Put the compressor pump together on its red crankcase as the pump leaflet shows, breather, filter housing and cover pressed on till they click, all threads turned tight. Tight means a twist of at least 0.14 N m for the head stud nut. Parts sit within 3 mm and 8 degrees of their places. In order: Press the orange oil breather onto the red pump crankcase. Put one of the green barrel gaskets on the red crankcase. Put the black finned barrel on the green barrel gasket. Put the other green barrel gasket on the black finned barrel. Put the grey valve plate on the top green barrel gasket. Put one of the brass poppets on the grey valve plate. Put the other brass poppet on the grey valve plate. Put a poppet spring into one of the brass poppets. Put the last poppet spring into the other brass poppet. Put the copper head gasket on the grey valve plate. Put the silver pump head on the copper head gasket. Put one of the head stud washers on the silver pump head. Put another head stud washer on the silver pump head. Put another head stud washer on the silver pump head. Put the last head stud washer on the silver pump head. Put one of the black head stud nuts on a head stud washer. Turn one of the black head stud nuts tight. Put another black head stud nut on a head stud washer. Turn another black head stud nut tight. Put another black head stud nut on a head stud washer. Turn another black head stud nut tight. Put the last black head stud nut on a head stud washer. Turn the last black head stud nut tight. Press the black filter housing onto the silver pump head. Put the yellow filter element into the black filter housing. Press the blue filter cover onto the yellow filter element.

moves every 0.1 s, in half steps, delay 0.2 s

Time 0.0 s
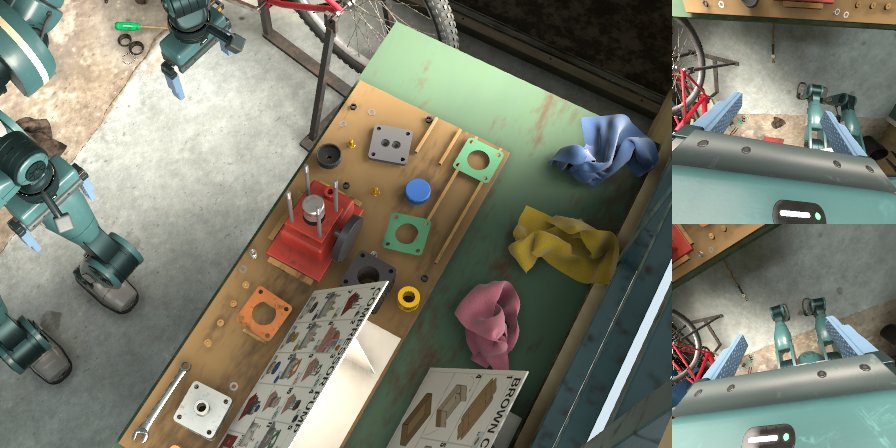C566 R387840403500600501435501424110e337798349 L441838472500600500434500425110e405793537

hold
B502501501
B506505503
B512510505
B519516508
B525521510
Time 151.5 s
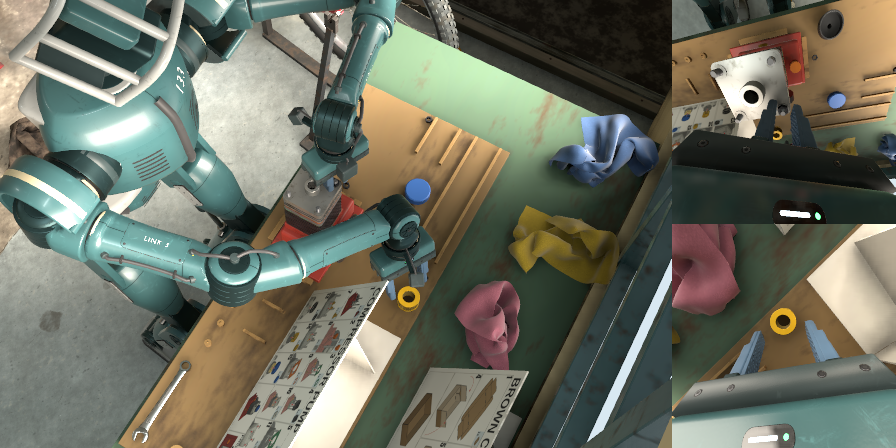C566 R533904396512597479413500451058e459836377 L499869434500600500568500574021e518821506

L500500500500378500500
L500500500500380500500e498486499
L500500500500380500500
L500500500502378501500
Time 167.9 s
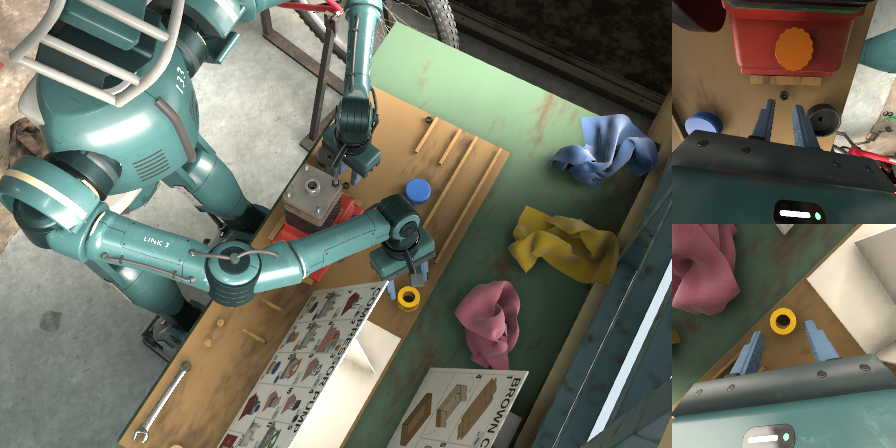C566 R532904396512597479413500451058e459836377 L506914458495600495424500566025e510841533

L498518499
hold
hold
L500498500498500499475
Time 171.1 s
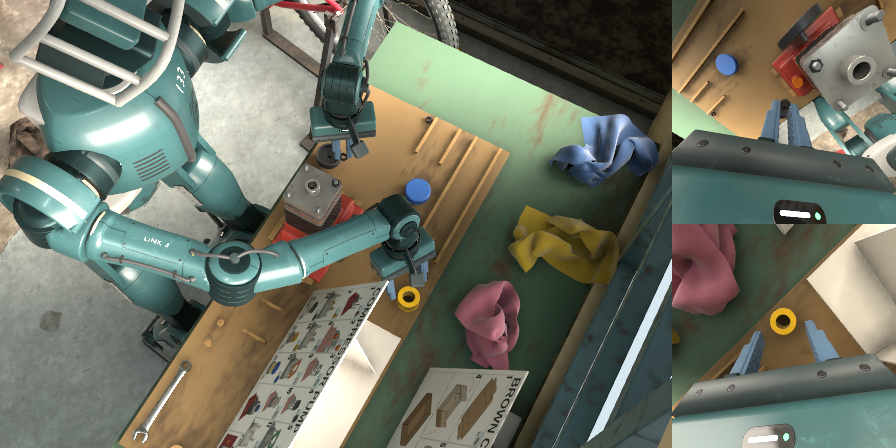C566 R532904396512597478413500451058e459836377 L501865446502600494403500474012e515820521

L413474427498432499500e507454395
L413498436498444499500e499462399
L430516456498460501500
L456522474498476501500
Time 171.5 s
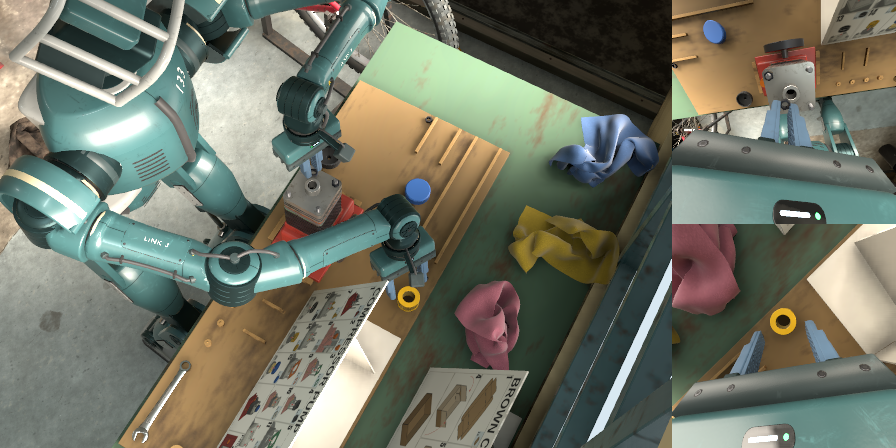C566 R532904396512597479413500451058e459836377 L484859432505600496427501432012e517811499

L480518490498488501500
hold
hold
hold
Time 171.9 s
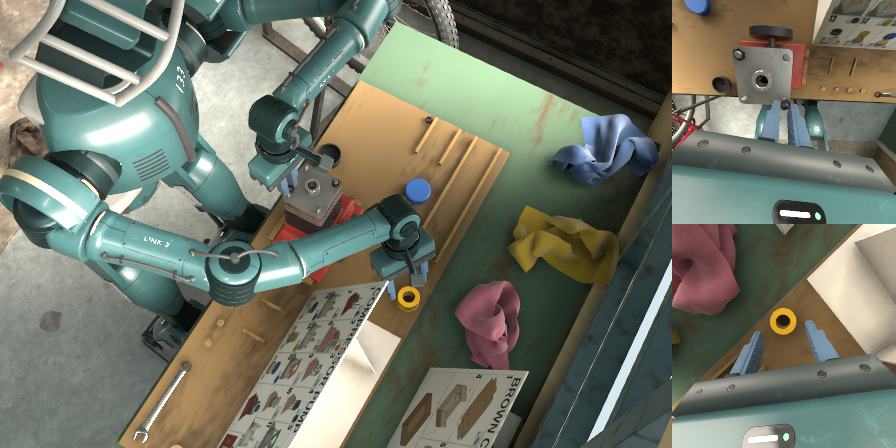C566 R533904396512597479413500451058e459836377 L478862428505600495435500424012e517810493

hold
hold
L495512503502500501500
L492522506
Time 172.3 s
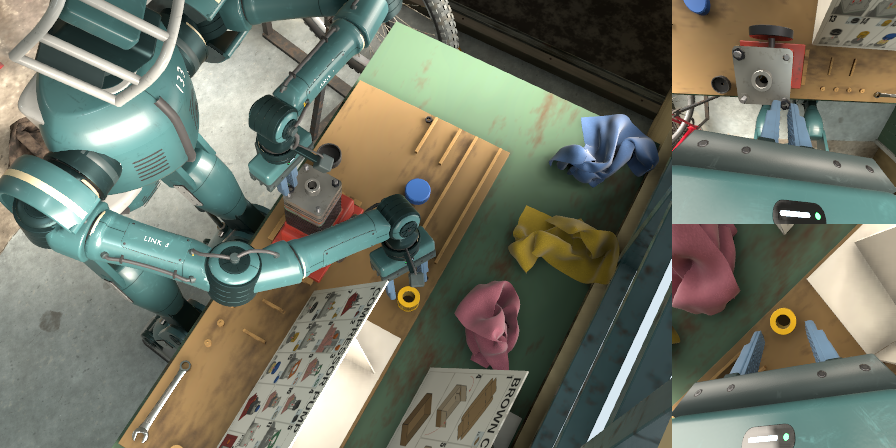C566 R532904396512597479413500451058e459836377 L478862428505600495435499424012e517811493

L493526504
L497520503
L498512501
L500506500
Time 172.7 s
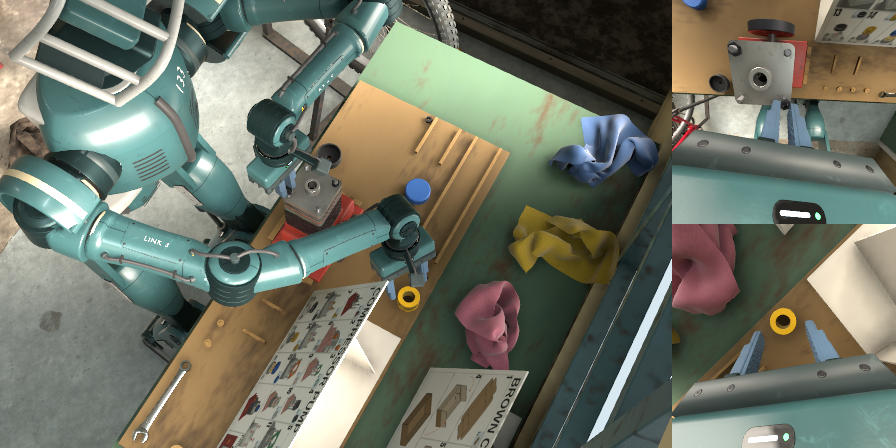C566 R533904396512597479413500451058e459836377 L477866429505600496435500424012e517813493

hold
hold
hold
L500508500505500506500
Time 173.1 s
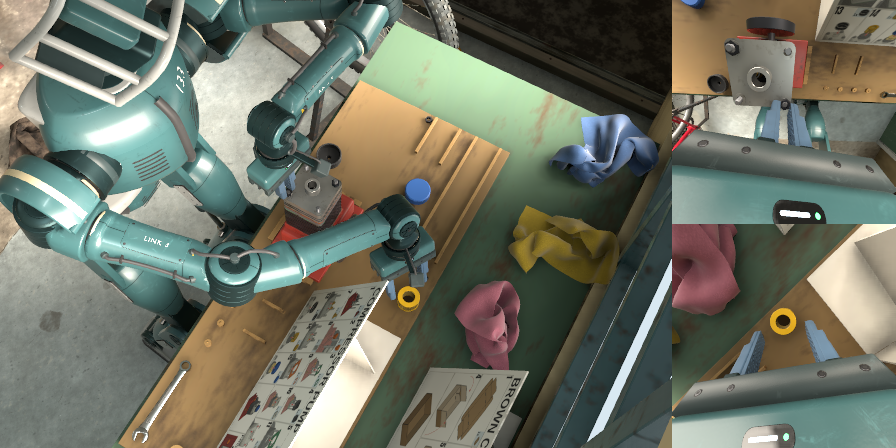C566 R533904396512597479413500451058e459836377 L477867429505600496435500424012e517813493

L500514500509502511500
L500512500508504509500
L501510498503514503500
L502510501500554500500
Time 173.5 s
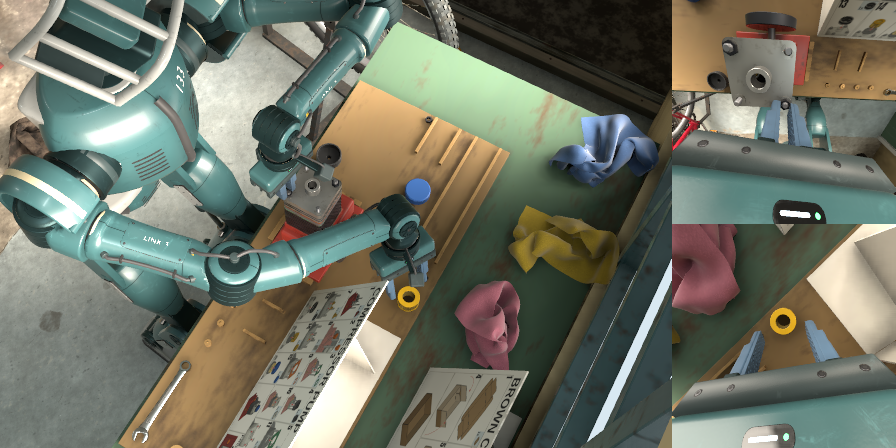C566 R532904396512597478413500451058e459836377 L477868429500600500434500425012e517815492

L504510501500596500500
L506510502500618500500
L506510500500622500500e501514502
L507510498502622501500
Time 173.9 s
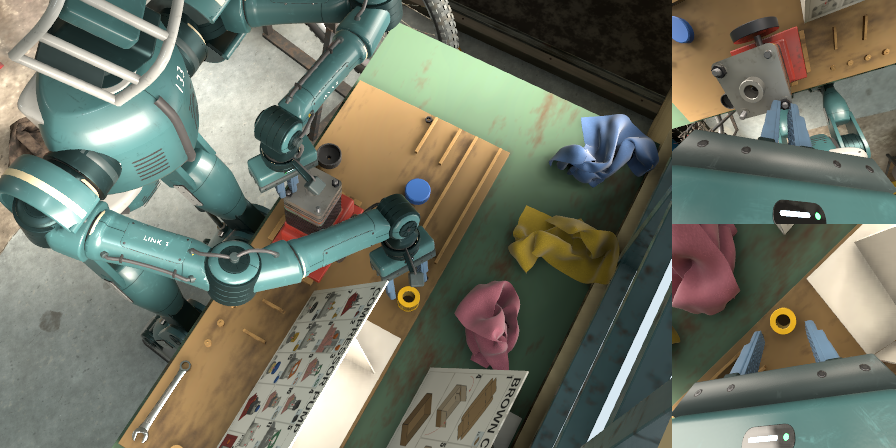C566 R532904396512597478413500451058e459836377 L478868430500600500404500472012e518817493

L505510497502622501500
L506510495500624500500
L504510495499624502500
L502510494500624500500
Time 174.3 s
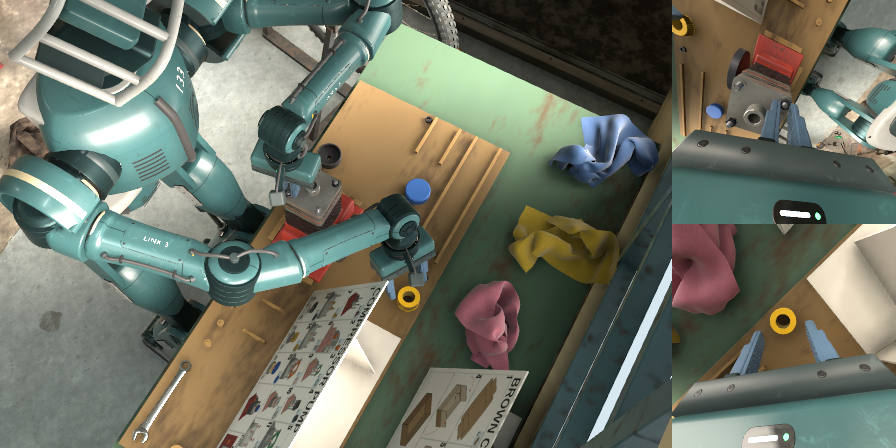C566 R532904397512597479413500451058e459836377 L479868429500600500416500554012e518820493

L502510492500622500500e500516492
L500510494500624500500e500510494
L498510493500624500500
L496508493500624500500
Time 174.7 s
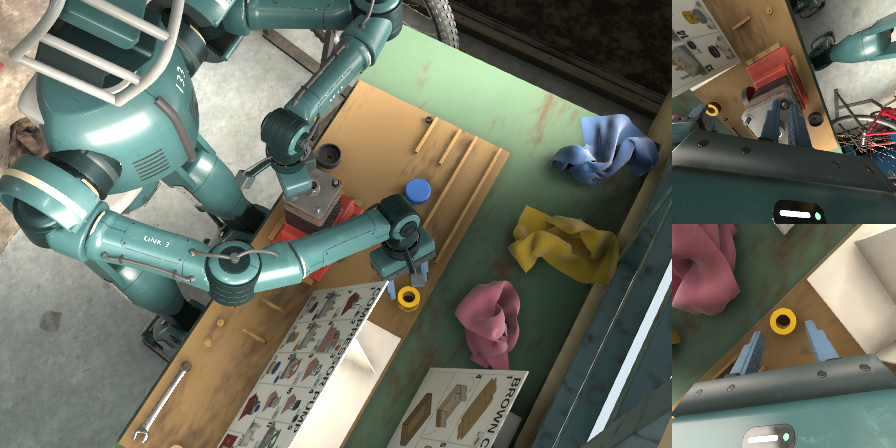C566 R532904396512597478413500451058e459836377 L480868428500600500487500599012e518822492

L495508494500624500500
L494508494500624500500
L493508496500622500500
L492508498499622502500e499508496
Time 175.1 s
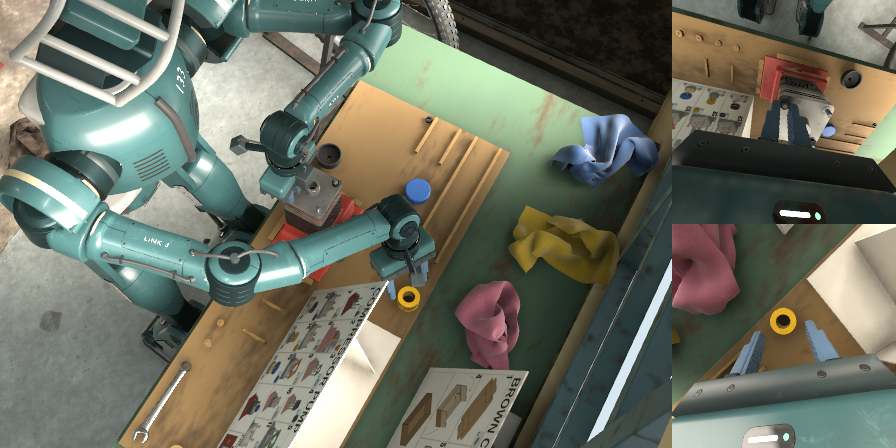C566 R532904396512597479413500451058e459836377 L479868427500600500568500573012e518825490

L492508500501622502500
L492508500502624501500
L493508502500616500510
L496508501499570502509
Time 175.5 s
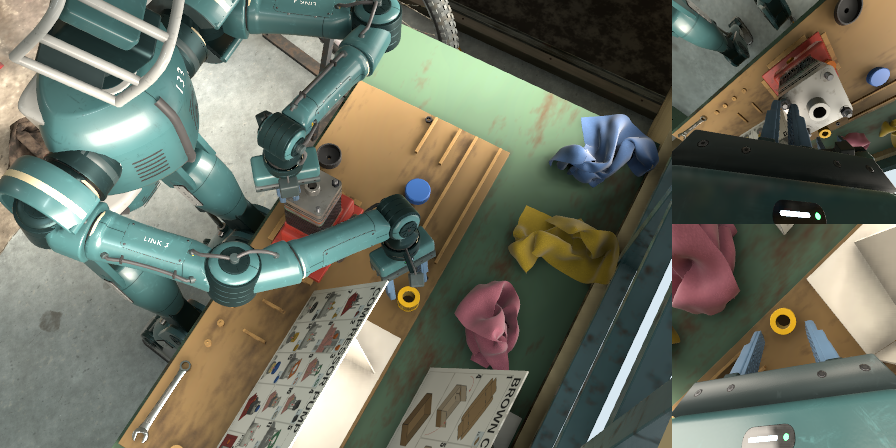C566 R532904396512597479413500451058e459836377 L478868427500600500600500496012e518827488

L498508501499516502500
L502500501500452500500
L504498501501406498500
L506500500500384500500e500484506
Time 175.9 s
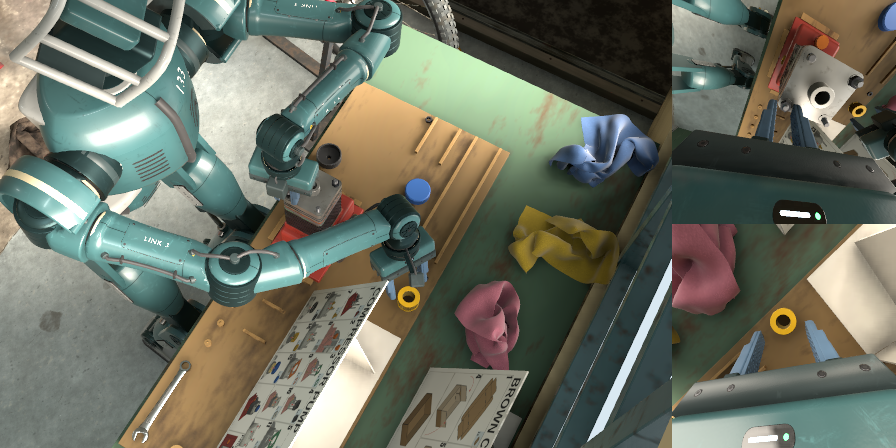C566 R533904396512597479413500451058e459836377 L478869427500600500598500479021e518828488

L506500502500380500500
L505500504500378500500
L503500505500378500500
L501500504500380500500
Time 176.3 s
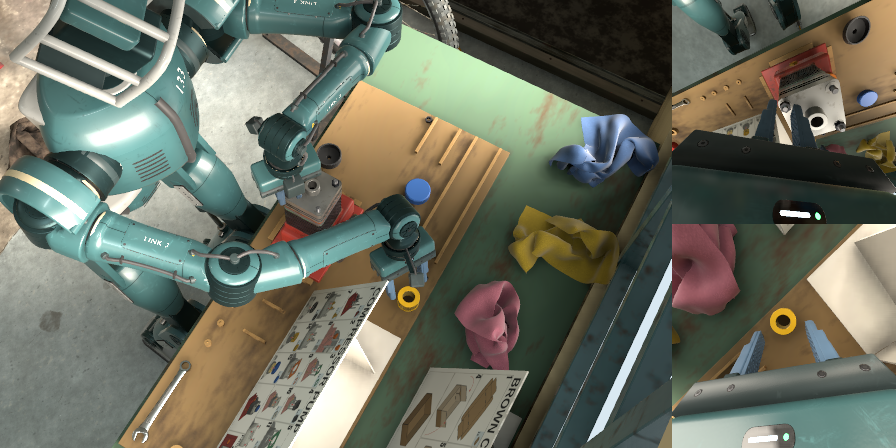C566 R533904396512597479413500451058e459836377 L479869427500600500580500559021e518826490

L501500504500378500500
L501500504500378500500e500486506
L499500504500380500500
L499500502500380500500
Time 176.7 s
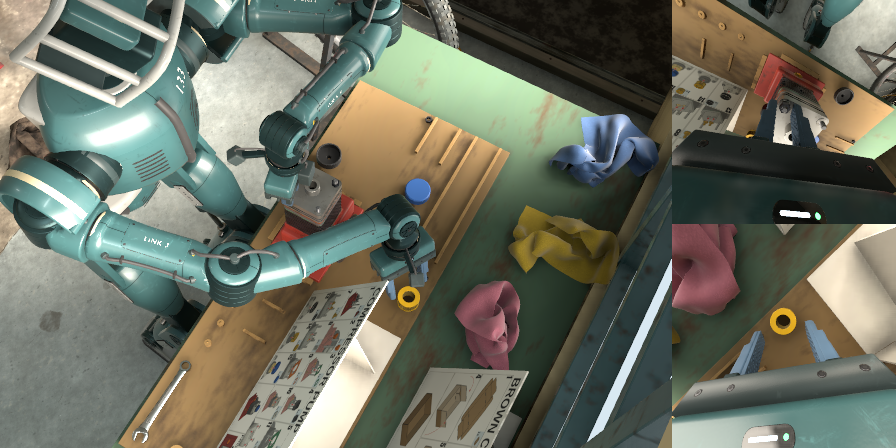C566 R533904396512597479413500451058e459836377 L479869428500600500507500600021e518824491

L498502501502380501500e499486502
L498500501502380501500
L498500501500378500500
L498498501500378500500
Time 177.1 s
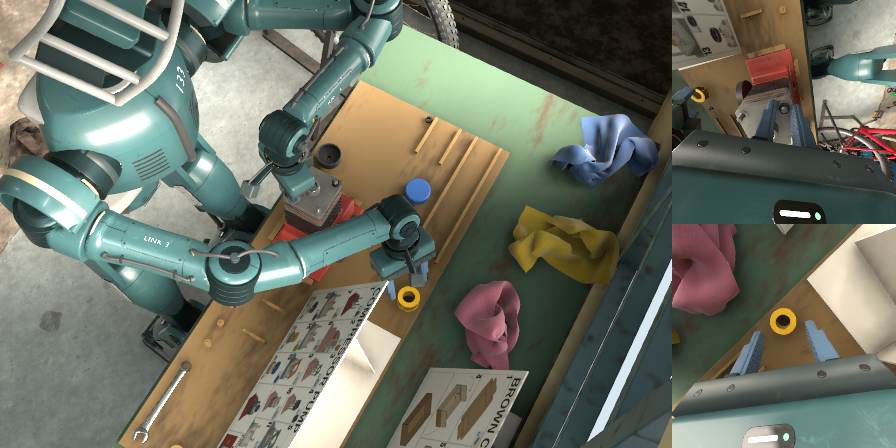C566 R533904396512597479413500451058e459836377 L479869429500600500429500570021e518821492

L498500499500378500500e498480501
L498500499500380500500
L499500498500380500500
L498500499500378500500
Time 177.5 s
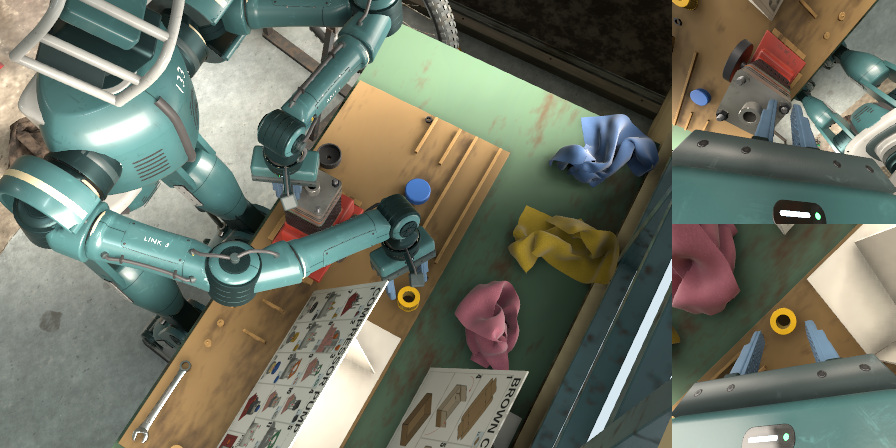C566 R533904396512597479413500451058e459836377 L478869428500600500400500491021e518818492

L499500498500378500500
L501500498500380500500e498482501
L501500498500380500500
L500500500500378500500
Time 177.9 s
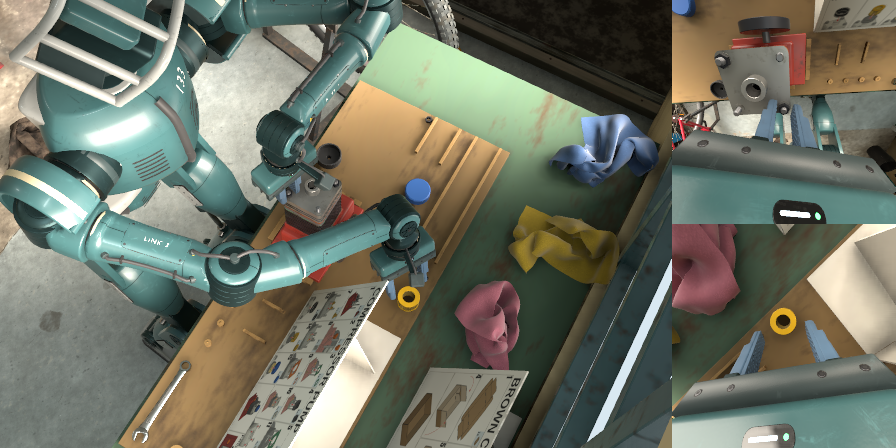C566 R533904396512597479413500451058e459836377 L478869428500600500442500418021e517815492

L502500501500388500479e497482503
L502500501500430500500
L500500500500478500500
hold
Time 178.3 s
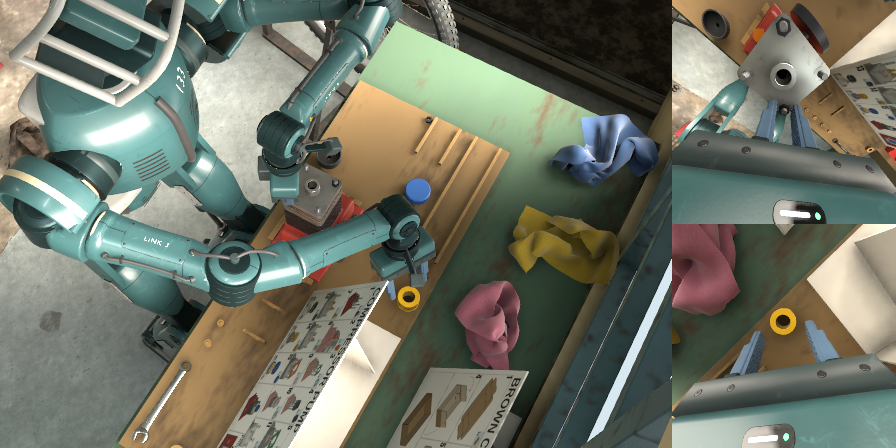C566 R533904396512597479413500451058e459836377 L478869428500600500512500401014e517811492

hold
hold
hold
hold
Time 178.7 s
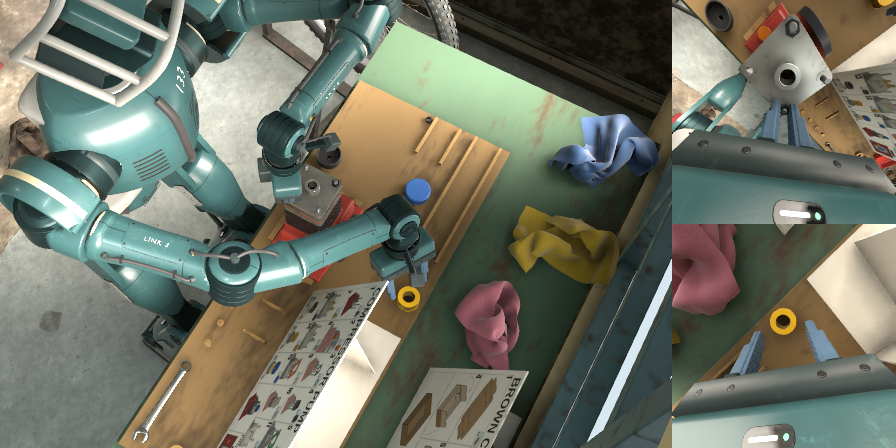C566 R533904396512597479413500451058e459836377 L478869428500600500511500401012e517812492

hold
L500500500500548500500
L500500500500596500500
L500500500500618500500
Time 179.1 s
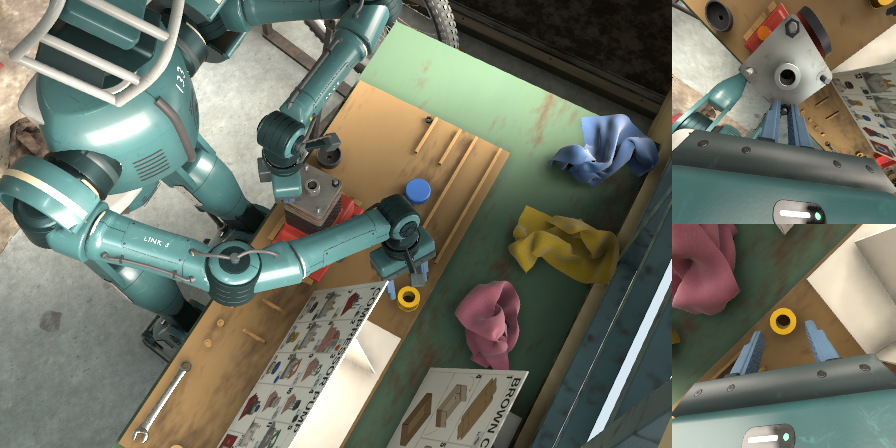C566 R533904396512597479413500451058e459836377 L478869428500600500499500400012e517812492

L500500500499620502500e501512498
L500500500499622502500
L500500500500622500500
L500500500500620500500
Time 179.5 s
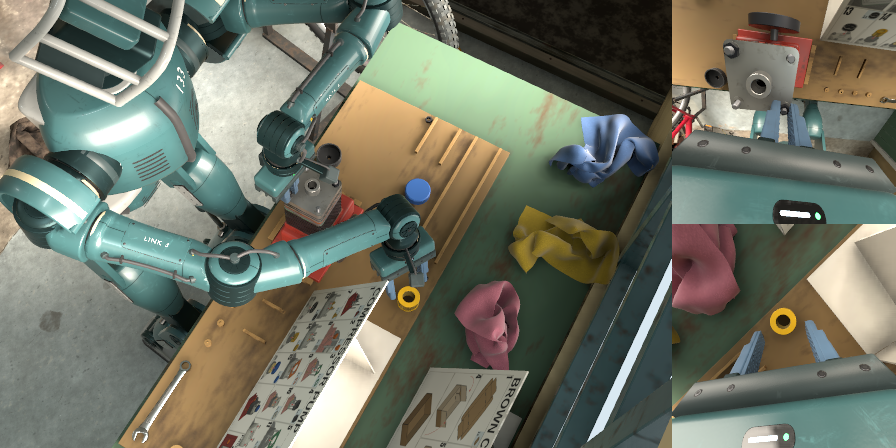C566 R532904396512597479413500451058e459836377 L478869428500600500424500435012e517815492

L500500500500620500500
L500500500500622500500
L500500500500622500500e501508498
L500500500500622500500
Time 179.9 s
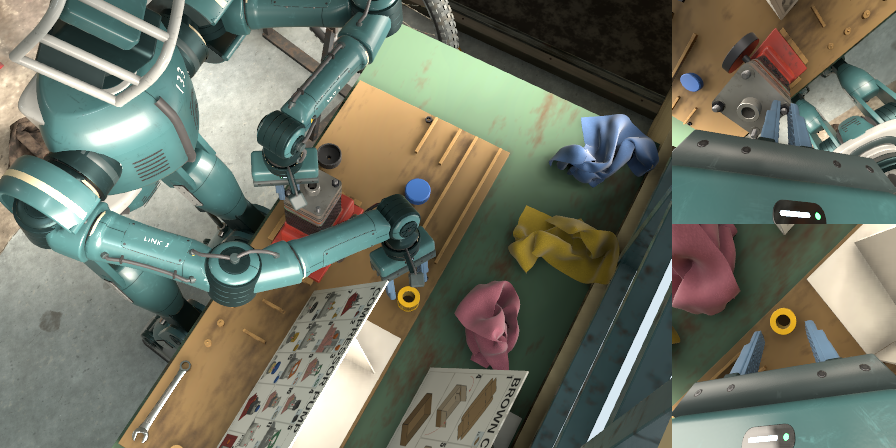C566 R533904396512597479413500451058e459836377 L478869428500600500401500515012e518820491

L500500500500620500500
L498500499500620500500
L498500499500620500500
L498500499500622500500
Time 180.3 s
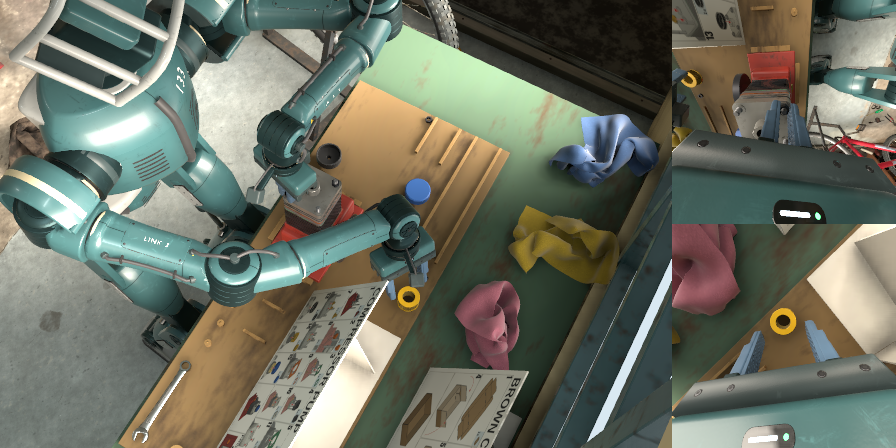C566 R533904396512597479413500451058e459836377 L478869428500600500448500585012e518822491

L498500499500622500500e501510498
L498500499500622500500
L498500499500620500500
L498500499500620500500
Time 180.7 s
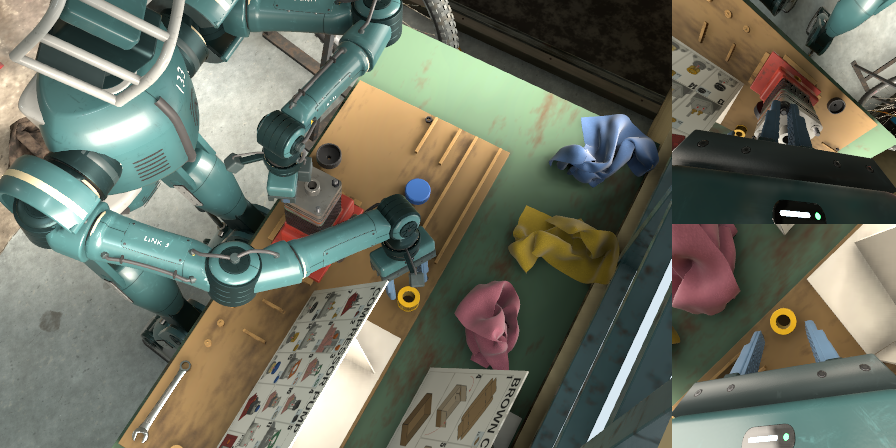C566 R533904396512597479413500451058e459836377 L478869428500600500532500595012e518825490

L498500499500622500500
L498500499500622500500e501508498
L498500499500622500500
L498500499502622501500
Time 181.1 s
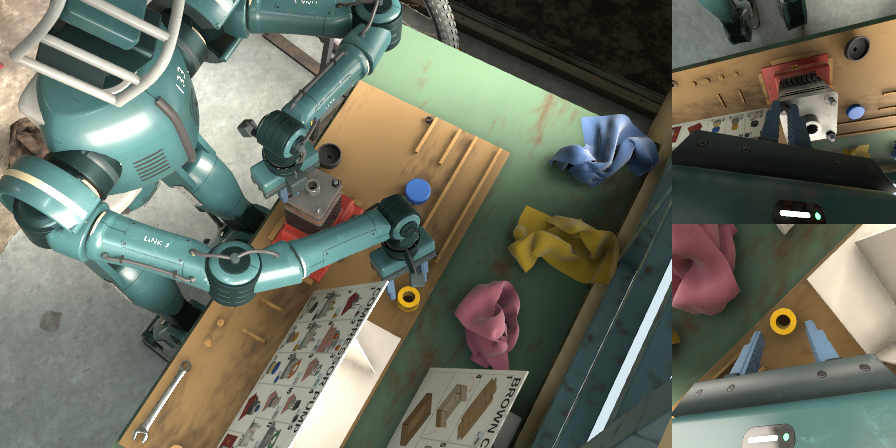C566 R533904396512597479413500451058e459836377 L478869428500600500593500538012e518827490

L498498499502612501510
L498498499500570500509
L500500500500516500500
L502500501500452500500
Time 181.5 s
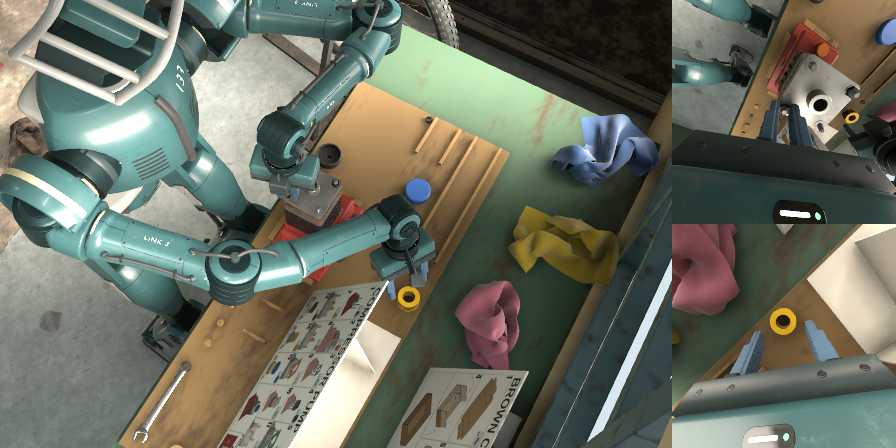C566 R532904396512597479413500451058e459836377 L478869428500600500594500466021e518829489

L502500501500404500500e501490502
L500500500500382500500
L500500500500378500500e499486502
L500500500500380500500
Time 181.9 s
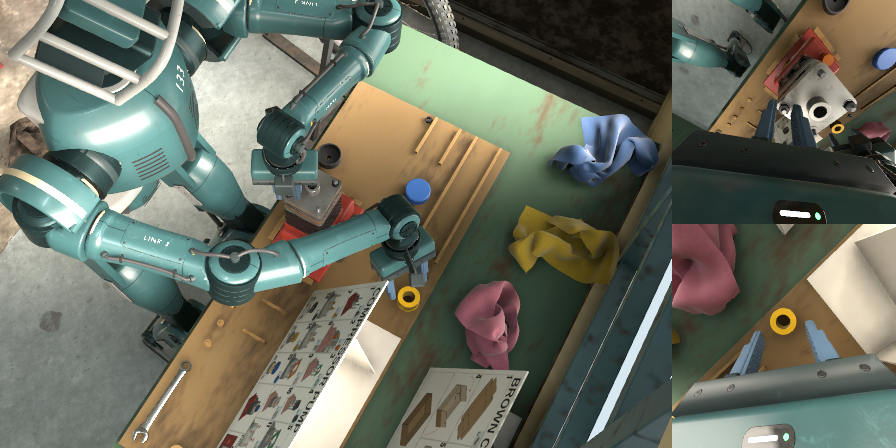C566 R532904396512597479413500451058e459836377 L478869428500600500598500520021e518828490

L500500500500378500500
L500500500500380500500e499486502
L500500500500380500500
L500500500500380500500
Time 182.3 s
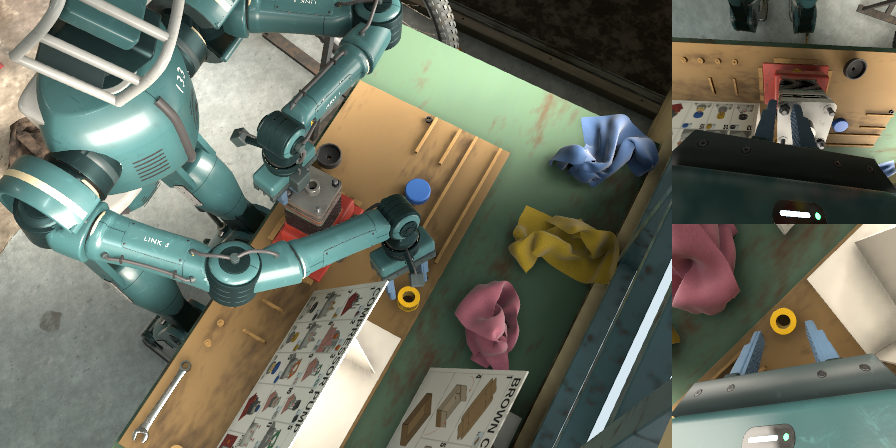C566 R533904396512597479413500451058e459836377 L478869428500600500548500588021e518825490

L500500500500378500500
L500500500500378500500e499486502
L500500500500378500500
L500500500500378500500
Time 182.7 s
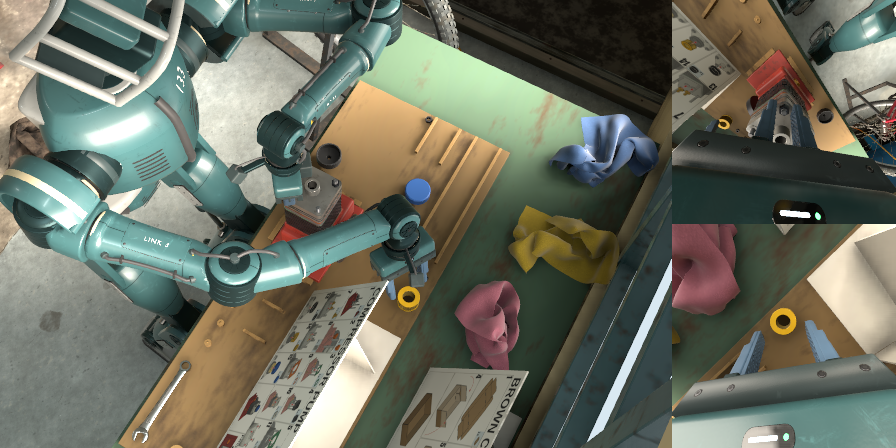C566 R533904396512597479413500451058e459836377 L478869428500600500465500594021e518823491

L500500500500380500500e499482504
L500498500500378500500
L500498500500380500500
L500500500500380500500
